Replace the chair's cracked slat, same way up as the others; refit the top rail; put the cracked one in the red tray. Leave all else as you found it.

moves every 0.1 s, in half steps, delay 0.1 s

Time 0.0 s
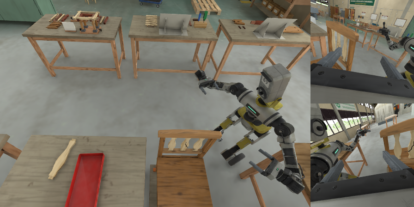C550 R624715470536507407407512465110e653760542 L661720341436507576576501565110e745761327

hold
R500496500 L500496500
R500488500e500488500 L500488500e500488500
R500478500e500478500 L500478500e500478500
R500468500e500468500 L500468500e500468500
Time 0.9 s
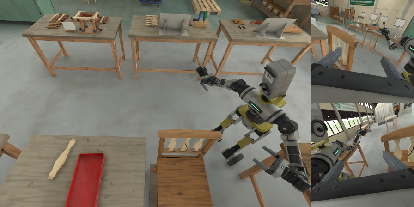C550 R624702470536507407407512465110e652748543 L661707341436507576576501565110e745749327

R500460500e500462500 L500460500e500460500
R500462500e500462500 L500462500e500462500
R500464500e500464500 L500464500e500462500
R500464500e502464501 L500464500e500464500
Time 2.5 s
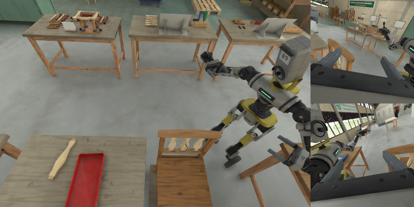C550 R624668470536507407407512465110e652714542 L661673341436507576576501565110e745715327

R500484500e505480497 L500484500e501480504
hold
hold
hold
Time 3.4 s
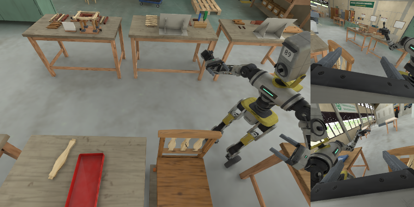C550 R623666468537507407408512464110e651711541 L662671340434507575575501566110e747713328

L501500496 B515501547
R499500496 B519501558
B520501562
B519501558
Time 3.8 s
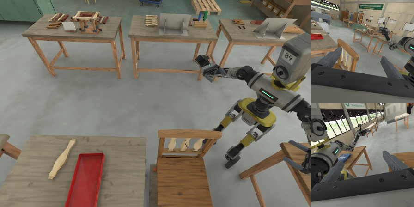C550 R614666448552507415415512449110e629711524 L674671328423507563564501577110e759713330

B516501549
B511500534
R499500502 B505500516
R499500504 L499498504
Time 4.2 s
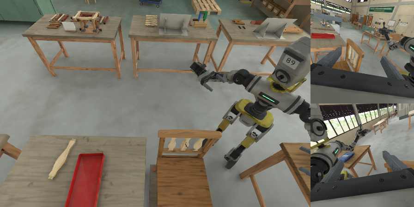C550 R610666434561507421421512440110e616711511 L682671321416507555555501584110e767713332

hold
hold
R500500500
hold
hold
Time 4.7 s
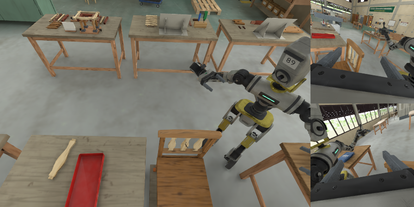C550 R610666434561507421421512440110e617711512 L682671321417507555555501583110e766713332

R488520491509508490470 L476492496505496504460
R477542479520516481500 L450484493512492509460
R467560470528520472500 L430478489519488514460
R460572464532524467500 L419474486524484517490
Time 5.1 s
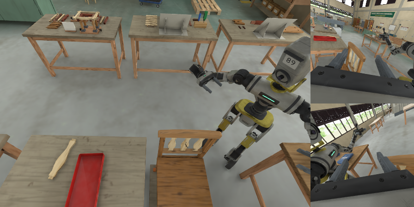C550 R605674430554510416418530451080e619712514 L672668320414498551551497586069e761714331

R457580461533528463500 L411474486529480516500
R455584461533528461500 L404474488533478517500
R455584461534528460500 L403476492538480519500
R455584461532528459500 L406482495541480517500
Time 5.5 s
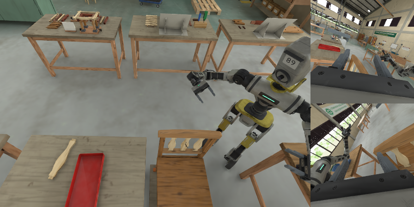C550 R596692422540517410425563479080e622710517 L652662318409476534539480590068e749720331

R457582461530528458500 L409488500543482518500
R458578464528530458500 L409494506543482518500
R460574466526530457500 L409504514541482517500
R461572469527530455500 L415512524537482516500
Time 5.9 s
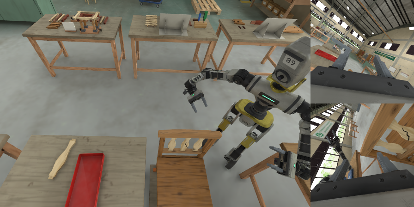C550 R587709414528526407449585508080e619706518 L632661319411457512532457585068e735726336

R462568473525530455500 L426518529530484512500
R463564475524532457500 L437520533520486510500
R467558476522532456500 L452520530513490506500e486484484
R468554481522532456500 L463518529508492502500e507458452
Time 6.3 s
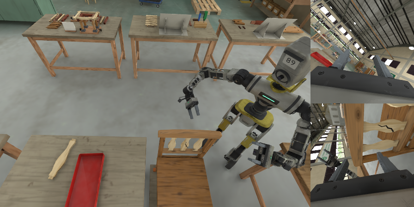C550 R579724408517535408485593532080e614702516 L617665326414450495527445579068e728727338

R471550484522532456500 L468522526502492499500e504454454
R473544486520534456500 L464528532499492496500
R476542489520534456500 L458536547492492490500
R478538490520532456500 L453544558488490482500
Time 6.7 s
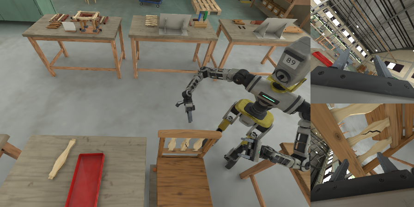C550 R573734405508545411526585545080e609699513 L609671334413452490521446581068e726720332

R479534492520534456500 L453546564484492477500
R483532495518534455500 L454548570477496471500
R486528496518534455500 L458546571474500466500
R488524497518534455500 L463544569473502463500
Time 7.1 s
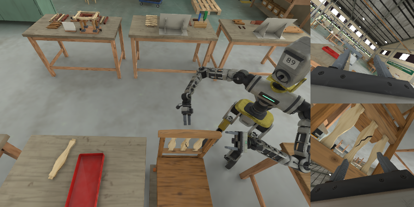C550 R569741403504555417563563545080e605697509 L600681349405470493507457590068e718710327

R488520497516536457500 L468542564471502463500
R490520497516536457500 L470538562469504462500
R492516498516538457500 L470534562469504461500
R494514498514538456500 L470530562469504462500
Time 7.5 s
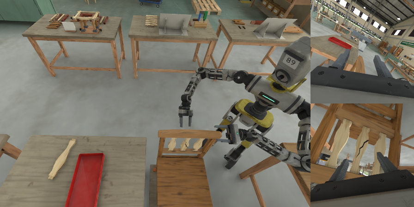C550 R567746403501564423590533529080e603696506 L593690363400496498499478598068e707693323

R497512497511538459500 L472526559470504465500
R497510497510536463500 L473520555475504470500
R499504498508530471500 L476512549481504478500
R501504498508522479500 L481506540490502485500
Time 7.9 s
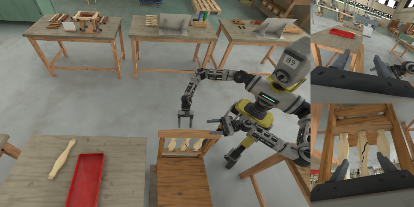C550 R566748402500569428600505505080e601696504 L587694375402518500499498600068e694678327

R500502500505512489500 L488502522496502493500
R500500500501504496500
L500500500500500500500
hold
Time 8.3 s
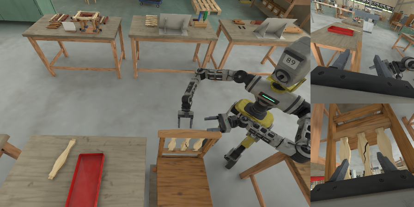C550 R566748402500571429600500500080e601696503 L585695378402521500500500600068e691675329

hold
R500512485 L484516498500500485500
R502526471 L470534496500500469500
R501540459 L463540498500500463500
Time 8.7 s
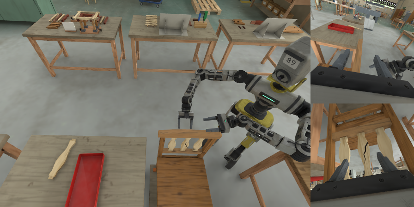C550 R566751399500571429600500500080e601699500 L582698378405532500500500600068e688671331

R501544452 L463540498500500461500
R502548447499498502500 L468538497502500463500
R502550447 L470536496501500465500
R503544451 L470536496501498465500
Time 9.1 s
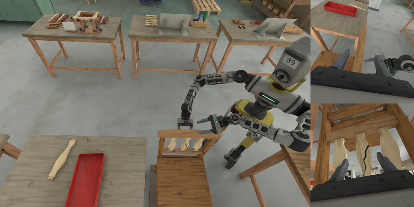C550 R567761388501571429600500501080e600708489 L574707377417556500500500600068e680660341

R503536459 L469536498501498467500
R501532467 L469542500500500477500
R500530471 L469548500501502488500
R501526475 L469548500502500494500
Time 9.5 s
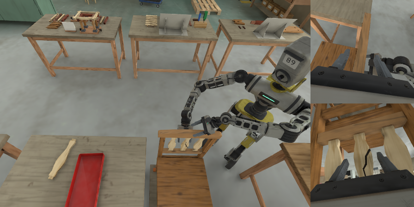C550 R567769380500571429600501501080e601713480 L567716377429570500500500600068e673664351

R502522478 L473542499
R499512487 L485524500
R499504496 L496508499
L500500500
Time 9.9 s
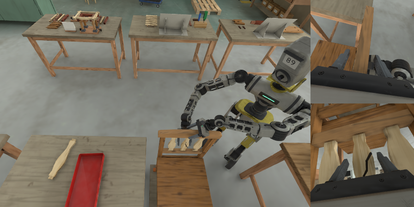C550 R567772377500571429600501501080e602715476 L564721377429571500499500600068e670669356

hold
R500500500500500500460 L500500500500500500460
R499500502500500500460 L500500500500500500460
R499500502500500500460 L500500500500500500460
R498500499500500500490 L499500502500500500470
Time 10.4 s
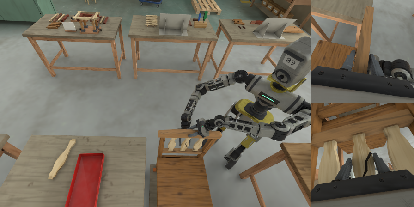C550 R567772377501571429600501501057e602715477 L564722377429571500499500600030e670669356

R500500500500500500490
R500500500500500500490 L499500502
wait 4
L499476502e502480501
L501452502
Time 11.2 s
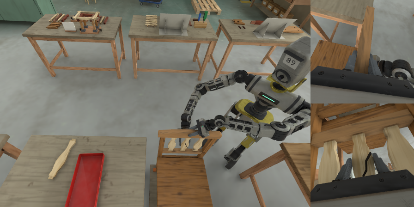C550 R567772377501571429600501501057e601715477 L564721377429571499499500600030e670668356

L501432502
R500498500 L504430499
R500484500 L518444486
R499468502 L534462466
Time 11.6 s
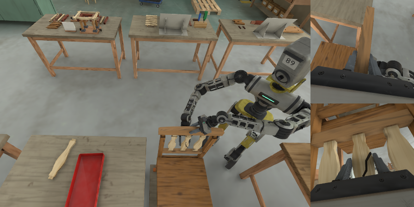C550 R567771377501571429600500501057e601715477 L564708377430571500499500600030e672661353

R498462506 L557474445e548464432
R500468516 L575480431500500500500e566464418
R502472540 L588484422e581472414
R500476560 L594490422e588480420
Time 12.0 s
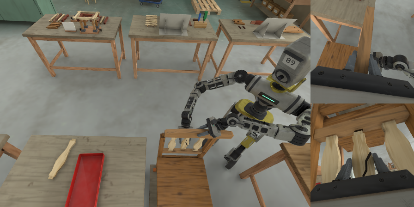C550 R567764380500571429600501501057e600711483 L578704364429571500500500600030e686654336

R499480558501498504500 L596492423e595488426
R500484546504494509500 L597494425e598492436
R497488534507486519500 L597496425e602494445
R495490528510480530500 L599496426500498500500e606498454
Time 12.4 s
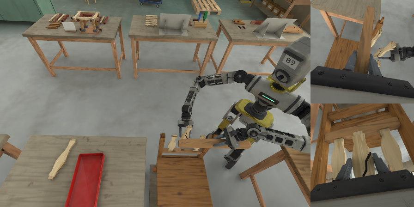C550 R567760391499572431600506505057e600705493 L599703347429571500500500600030e707652322

R491486526514476539500 L599498426499496502500e610504462
R488480528517472544500 L599498427501494504500e616510470
R486474529519472545500 L601500428500490506500e615514480
R485470531517472544500 L601500428498486506500e619518489
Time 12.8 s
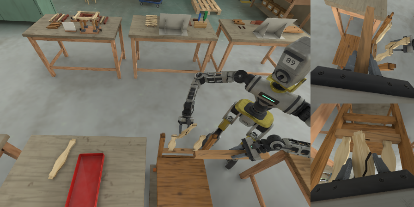C550 R564757397489578439591533526057e599700497 L620703331428569498496499600030e732654314

R483466531517470544500 L596498431497482510500e612522500
R483464531517470544500 L588498435499482510500
R481460532517470544500 L571498445500484508500
R480458534518470542500 L553500458498486508500
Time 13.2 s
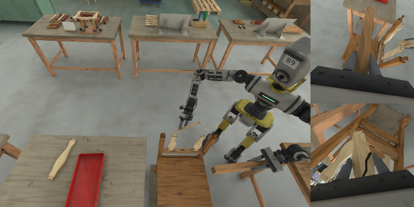C550 R561749404475580445567555550057e599693502 L640703317424564488484499599030e754659315

R479456538519470543500 L529500479
R479454540519470545500
R479450540519472545500
R480446542519474543500
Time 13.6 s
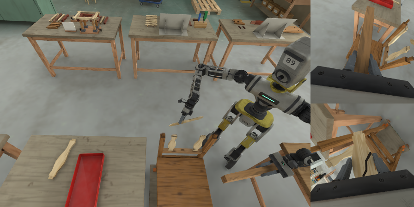C550 R556739412460577449532563571057e601685509 L645703312423562484479500598030e759661316

R480444544520474541500
R482446543519476538500
R484454535514480531500
R488466528511486522500
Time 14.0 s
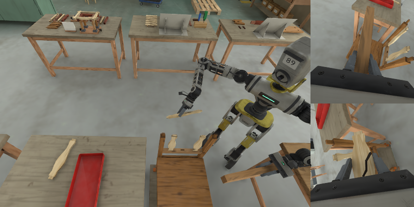C550 R552727422447570452499557582057e605675516 L645703312423562484479500598030e759661316

R494480515505494512500
hold
R500500500500500500500
hold
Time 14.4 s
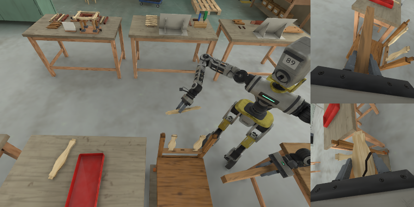C550 R551724424444567452491553584057e606673518 L645703312423562484479500598030e759661316

hold
B499500499
B496500494
B489500484
B480500473
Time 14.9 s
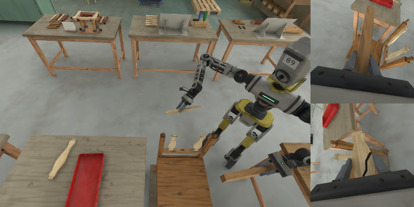C550 R552724429443568453493553585057e609673521 L644703315423562486481500598030e757661316

R501498504 L501494504 B472501462
B465502452
R503498505 B459502443
L501496502 B454503436
